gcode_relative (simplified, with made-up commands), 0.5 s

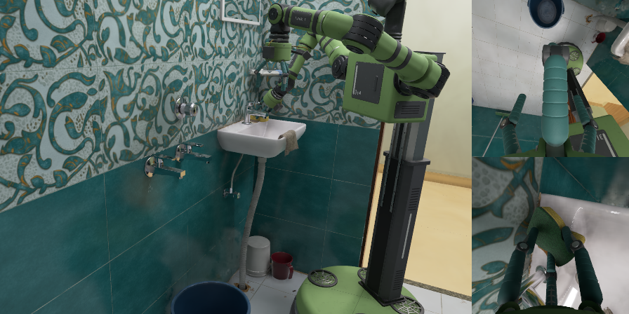R 261 -632 930, 31 -58 -75, -93 -4 -36, 45. L 477 -9 1140, 0 0 -100, 0 -100 0, 102. Camera 1016 1140 1290, -32 -90 -30, -94 33 4

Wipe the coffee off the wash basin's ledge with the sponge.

T1 G91 G1 X22.7 Y19.6 Z-0.3 A0.2 B0.0 C10.3 S43.9
